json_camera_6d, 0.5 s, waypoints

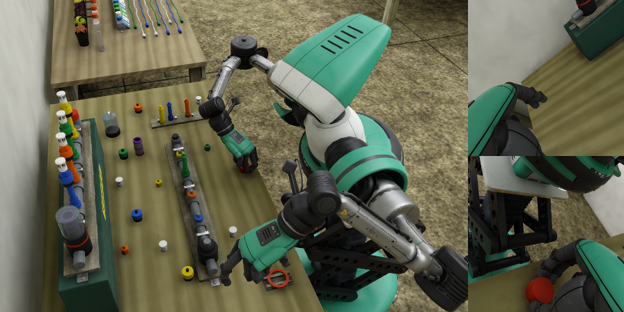R 33 30 1440, 3 76 65, 82 35 -45, 26, tips 15 25 124, 24 66 125, 6 66 125, -10 40 63, -21 39 57. L 43 215 853, 1 75 67, 96 -18 19, 96, tips 15 12 123, 24 -105 124, 6 -106 125, -10 -40 66, -21 -39 59. Base. Camera 1001, -1 -75 -67
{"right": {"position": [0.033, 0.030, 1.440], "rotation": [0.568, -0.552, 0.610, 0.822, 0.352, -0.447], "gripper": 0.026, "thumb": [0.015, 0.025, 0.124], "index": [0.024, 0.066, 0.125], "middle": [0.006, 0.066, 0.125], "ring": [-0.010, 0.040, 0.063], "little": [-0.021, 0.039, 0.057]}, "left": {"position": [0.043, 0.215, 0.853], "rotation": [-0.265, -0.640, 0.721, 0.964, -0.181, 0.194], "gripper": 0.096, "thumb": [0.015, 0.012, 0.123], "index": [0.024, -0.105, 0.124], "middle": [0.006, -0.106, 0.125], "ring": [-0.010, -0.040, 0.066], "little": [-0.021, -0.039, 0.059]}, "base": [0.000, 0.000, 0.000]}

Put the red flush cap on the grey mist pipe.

{"right": {"position": [0.022, 0.009, 1.427], "rotation": [0.593, -0.545, 0.593, 0.804, 0.363, -0.471], "gripper": 0.011, "thumb": [0.017, 0.045, 0.119], "index": [0.022, 0.055, 0.122], "middle": [0.006, 0.056, 0.122], "ring": [-0.010, 0.040, 0.058], "little": [-0.021, 0.039, 0.054]}, "left": {"position": [0.043, 0.215, 0.853], "rotation": [-0.265, -0.640, 0.721, 0.964, -0.181, 0.194], "gripper": 0.096, "thumb": [0.015, 0.012, 0.123], "index": [0.023, -0.106, 0.124], "middle": [0.006, -0.106, 0.125], "ring": [-0.010, -0.040, 0.066], "little": [-0.021, -0.039, 0.059]}, "base": [0.000, 0.000, 0.000]}
